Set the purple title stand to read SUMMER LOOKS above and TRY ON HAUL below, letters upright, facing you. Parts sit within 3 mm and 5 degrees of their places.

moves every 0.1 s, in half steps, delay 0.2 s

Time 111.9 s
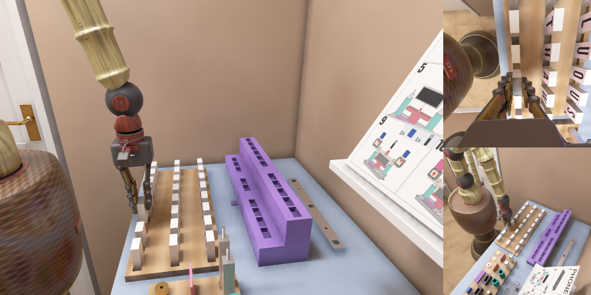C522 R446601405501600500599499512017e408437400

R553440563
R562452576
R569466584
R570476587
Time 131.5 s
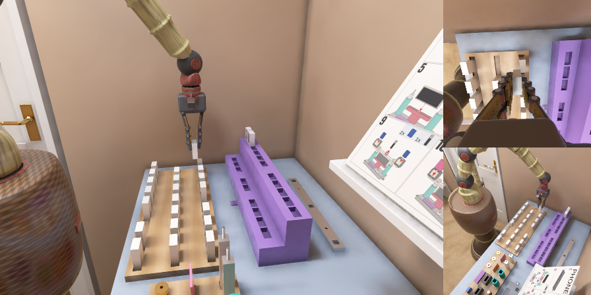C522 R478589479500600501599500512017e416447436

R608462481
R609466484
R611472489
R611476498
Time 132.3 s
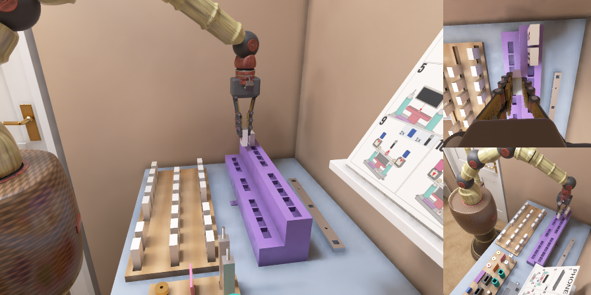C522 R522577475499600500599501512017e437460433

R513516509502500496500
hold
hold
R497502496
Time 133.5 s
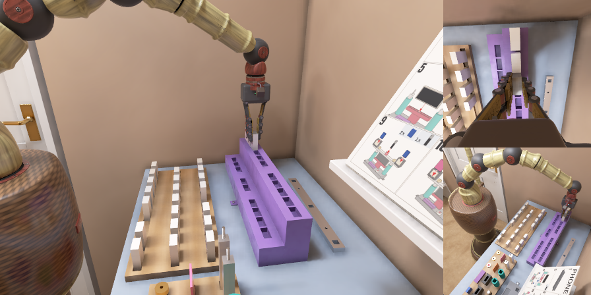C522 R529583478501600501599499512017e443470436

R499514497
R499510497500500500500
hold
hold
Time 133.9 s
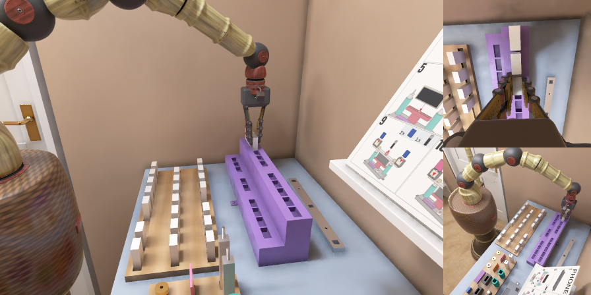C522 R529586478501600501599499512017e444471436

R499504497500500500510
R499504497500500500508
hold
hold
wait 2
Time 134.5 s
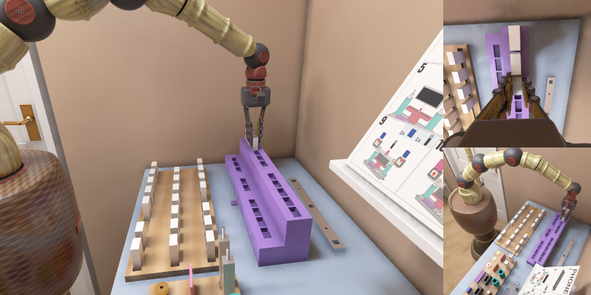C522 R530586478500600501599500512018e444472436

R496498498
hold
hold
hold
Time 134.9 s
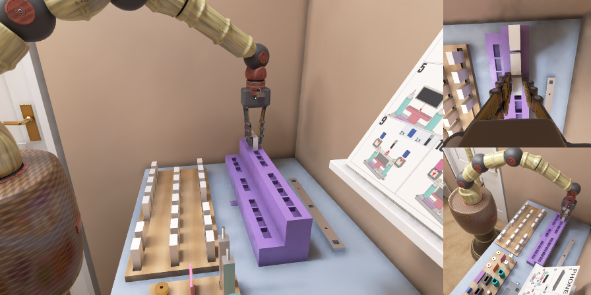C522 R529586478500600500599500512025e444472436

R499472497
R497444496
R491422491
R476430481500500500506
R453450465
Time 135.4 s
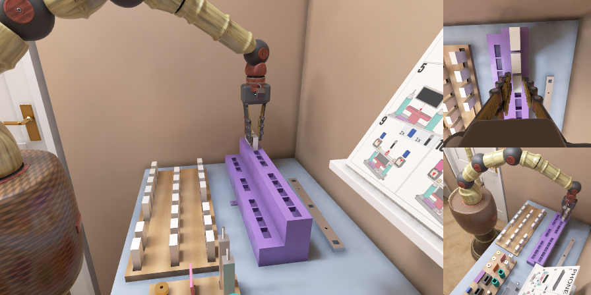C522 R530581478501600501599499512025e443469436

R427474450
R409496436499500502500
R403508431
R404520429
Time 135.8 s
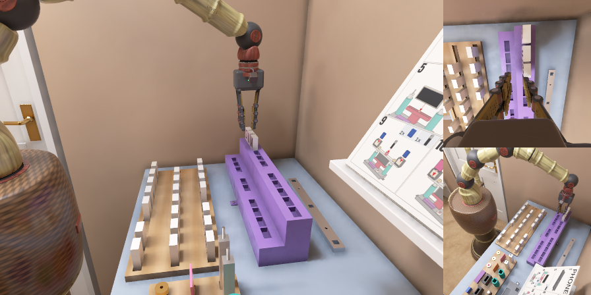C522 R521571472501600501599499512025e435456431

R404526429
R403528431
R402528432
R402528432
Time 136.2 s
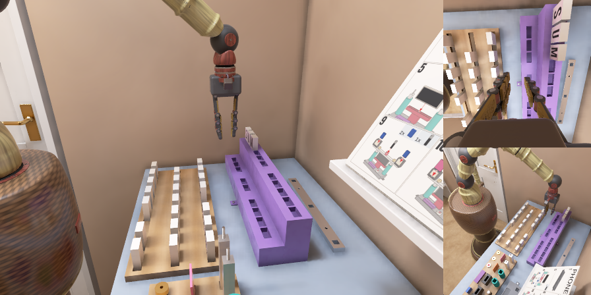C522 R504573461501600501599499512031e423445423

R403530431
R406530430
R405530432
R405532432
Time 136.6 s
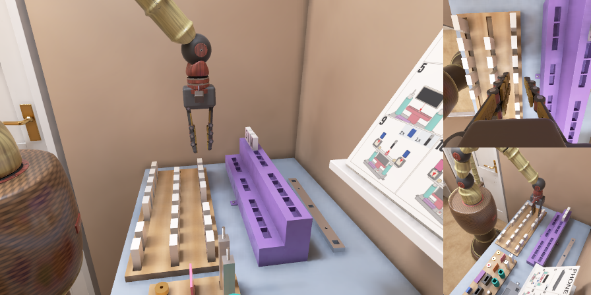C522 R482579446501600501599499512031e412438416

R405534432
R406540434
R409546436
R417556442
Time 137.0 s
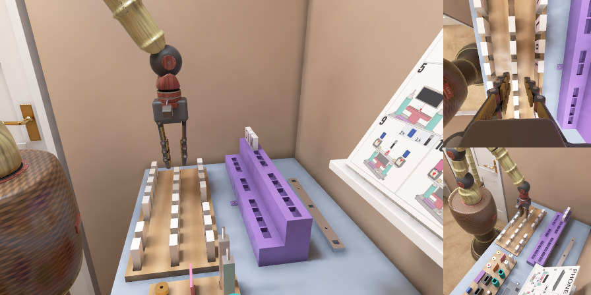C522 R463586432501600501599499512031e404433410

R430562451
R455558468
R477546484
R492524494
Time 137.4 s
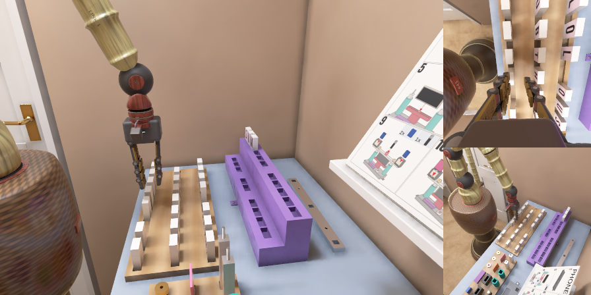C522 R447596421501600501599499512031e401434407

R496510496
hold
hold
hold
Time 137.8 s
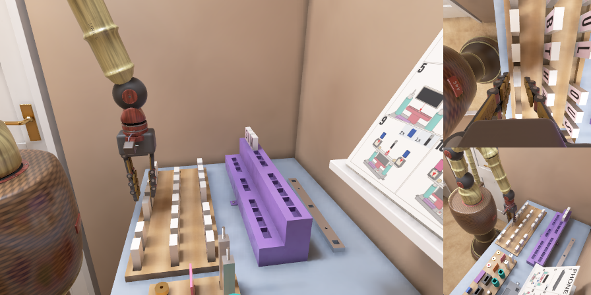C522 R444602419500600500599500512031e405437407

hold
hold
R499502502
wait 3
R498520499
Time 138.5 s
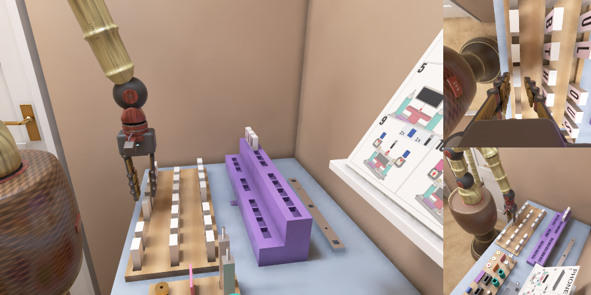C522 R444602419500600500599500512031e405437408

R498538499
R496546498
R496540498500500500481
R496526498
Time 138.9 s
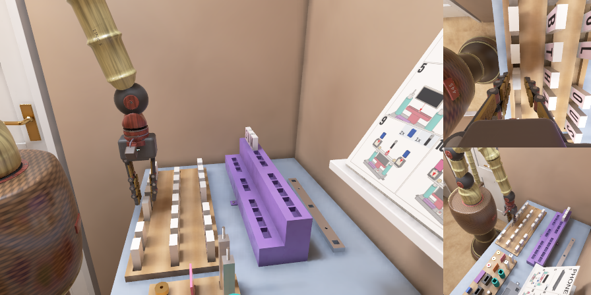C522 R444607419500600500599500512031e408440409

R498516499
hold
hold
hold
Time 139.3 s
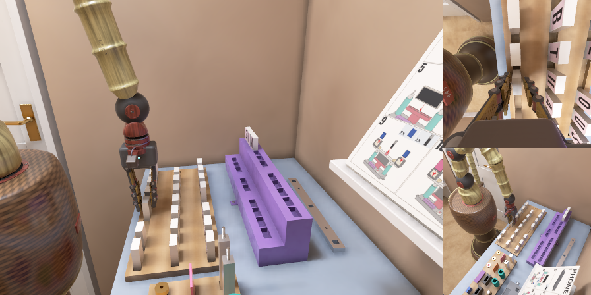C522 R444611419500600500599500512024e412444410

hold
hold
hold
R501476498
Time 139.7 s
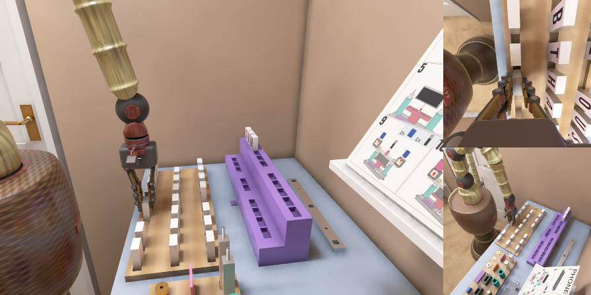C522 R444611419500600500599500512017e412444410

R504450502
R521430511
R538430522
R565436535
R584448547
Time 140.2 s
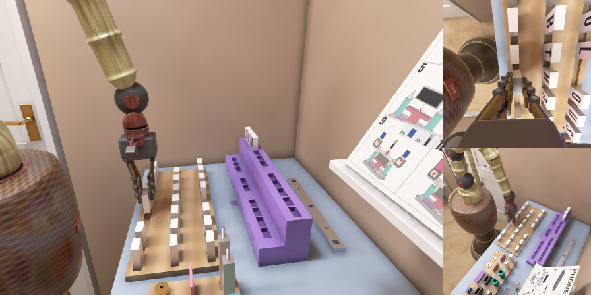C522 R445603420501600500599499512017e406438408

R595462555
R599472557
R599476557
R600476555
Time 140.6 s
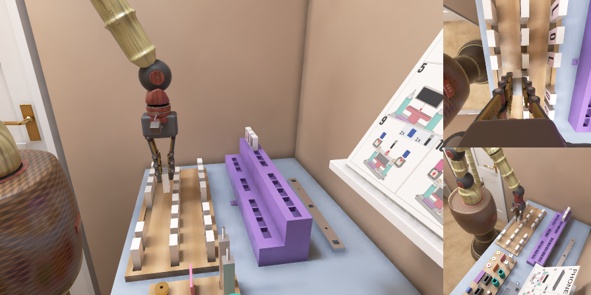C522 R461592429500600500599500512017e407436410

R600474555
R602474556
R599476557
R599476557
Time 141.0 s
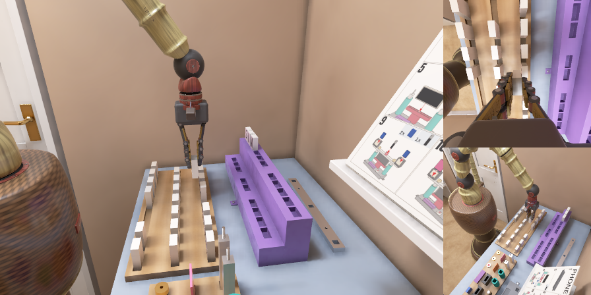C522 R481587440499600500599501512017e416441416

R600476555
R600476555
R600478555
R599480557
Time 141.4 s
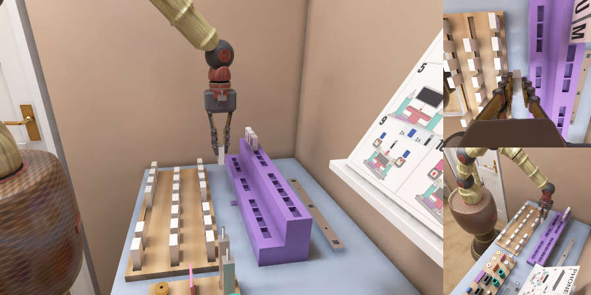C522 R499583450499600500599501512017e426448421

R595488552
R586498548
R560514533502500496500
R532522516
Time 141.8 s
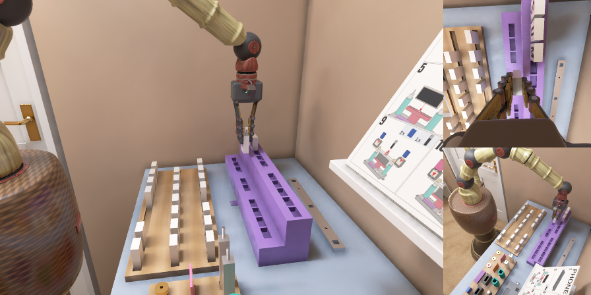C522 R520578462499600500599501512017e438459427

R510518503
R501506498
hold
hold
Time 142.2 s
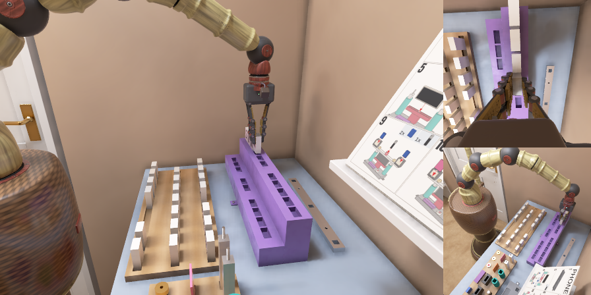C522 R531581468500600500599500512017e443467430

hold
R499504497
R499508497
R499510497
R499512497
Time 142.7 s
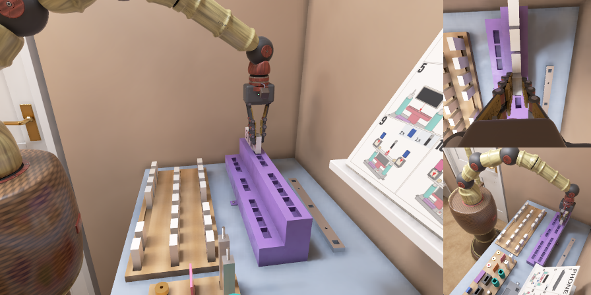C522 R531581468501600500599499512017e443467430

R496514498
R496518498
R499518497
R499514497
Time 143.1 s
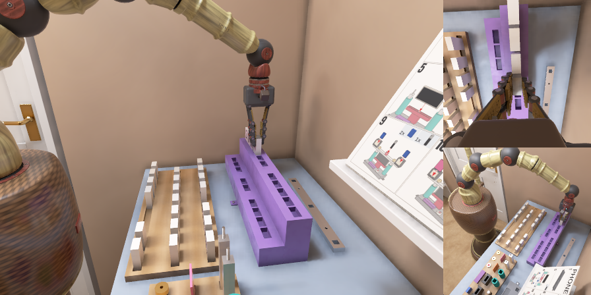C522 R531583468501600500599499512017e444468431

hold
hold
R498504499500500500510
R498504499500500500508
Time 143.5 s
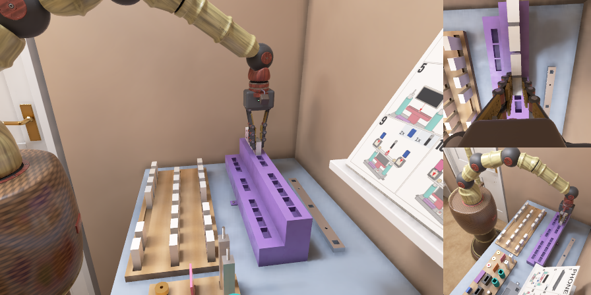C522 R531586468501600500599499512017e444469431

hold
hold
hold
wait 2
R497498496
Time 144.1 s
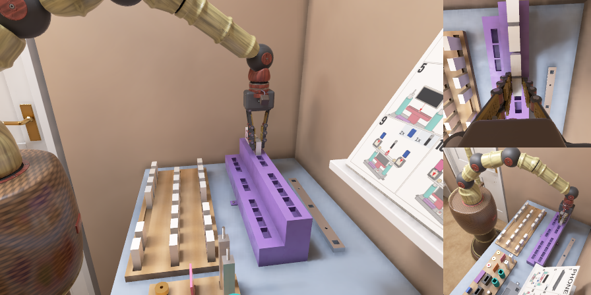C522 R531587468500600500599500512025e445470431

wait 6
R497500496
hold
hold
hold
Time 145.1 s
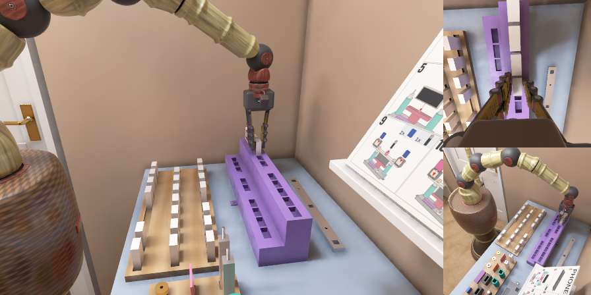C522 R531586468501600500599499512025e444469431

R498474499
R496446498
R490424497
R475432492500500500506
R448454487
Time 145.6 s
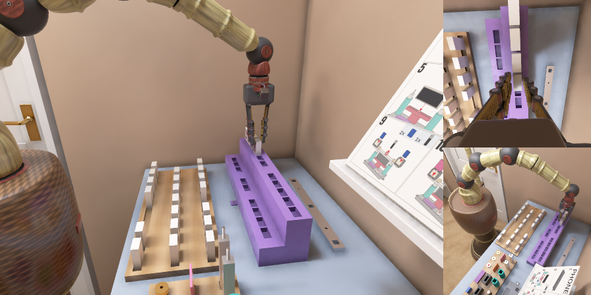C522 R530580468501600500599499512025e443467430

R420478482
R397502477
R388516477
R385530475
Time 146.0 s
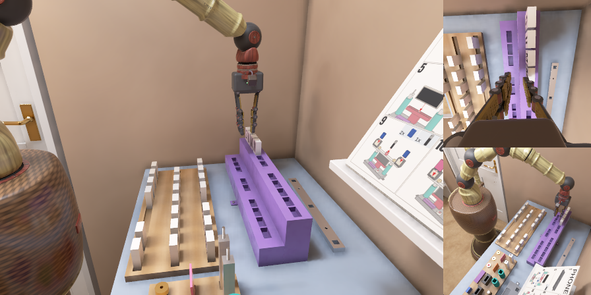C522 R522572466501600500599499512025e435456428

R387534476
R387536474
R387536474
R387538474
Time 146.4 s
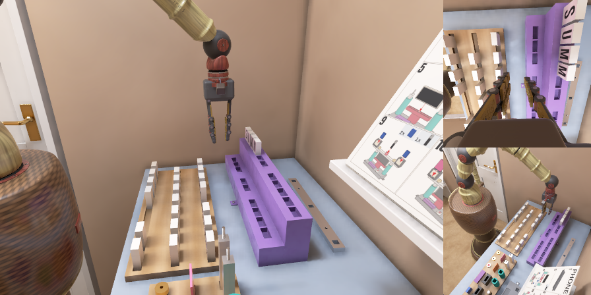C522 R496577461501600500599499512031e422445425

R387540474
R389540475
R389540475
R389542475
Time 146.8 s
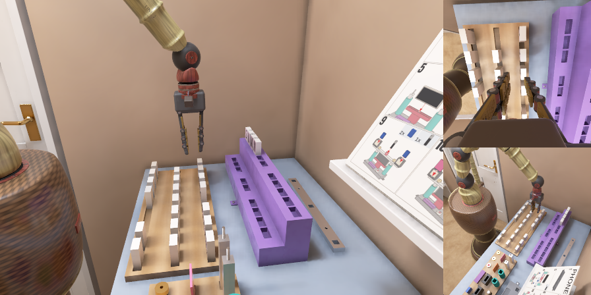C522 R477584457501600500599499512031e412440422

R391544476
R397548477499500502500
R408548478
R434546484
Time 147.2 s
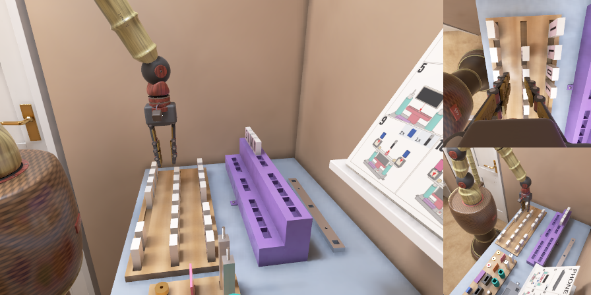C522 R452593452501600500599499512031e403437421

R461536489
R485522495
R493508496
hold
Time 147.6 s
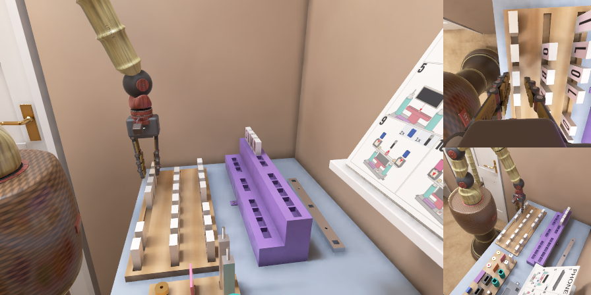C522 R441601450501600500599499512031e401439423

hold
hold
R501520498
R501540498
R499550497
